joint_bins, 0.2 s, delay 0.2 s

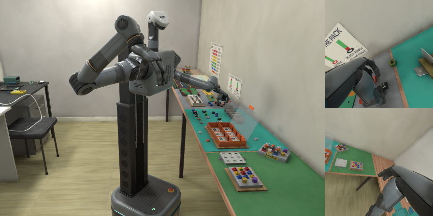R joints -30 76 76 128 98 -99 20, 352 -459 434, 0 0 -100, 100 0 0, 96, tips 17 -13 122, 29 106 123, 6 107 125, -18 107 121. L joints -43 49 20 112 21 -55 62, 309 639 23, 0 3 -100, -56 -83 -2, 14, tips 17 -25 108, 26 -67 109, 6 -44 75, -13 -40 67. Torso joints 681. Base. Camera 873 -1216 644, -49 80 -34, 85 53 2

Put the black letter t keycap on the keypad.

128 128 128 128 128 128 128 255 128 128 128 128 128 128 128 128 128 128 128 128 129 126 123 125 124 132 131 39 128 128 128 128 128 128 128 128 128 128 128 128 128 128 128 128
